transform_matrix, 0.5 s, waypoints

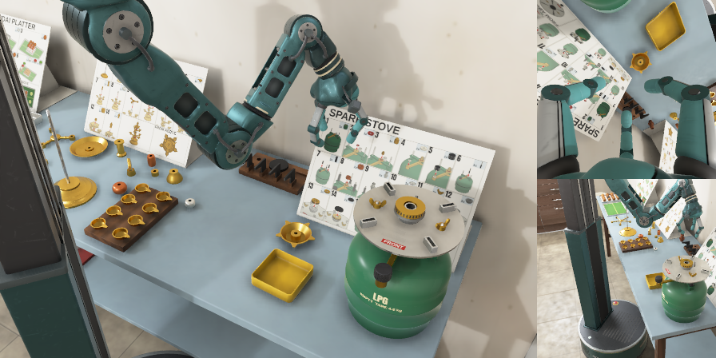R 506 68 310, 0 0 -100, -85 52 0, 62, tips 0 -43 151, 32 19 146, -32 19 146. Base. Camera 36 -788 928, 28 74 -61, 94 -35 0
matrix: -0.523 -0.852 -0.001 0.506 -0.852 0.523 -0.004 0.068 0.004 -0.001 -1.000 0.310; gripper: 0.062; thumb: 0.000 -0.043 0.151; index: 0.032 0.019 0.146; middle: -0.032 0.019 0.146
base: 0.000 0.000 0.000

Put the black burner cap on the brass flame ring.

matrix: -0.527 -0.850 0.000 0.506 -0.850 0.527 -0.003 0.069 0.003 -0.002 -1.000 0.298; thumb: 0.000 -0.039 0.145; index: 0.034 0.020 0.145; middle: -0.034 0.019 0.145
base: 0.000 0.000 -0.001
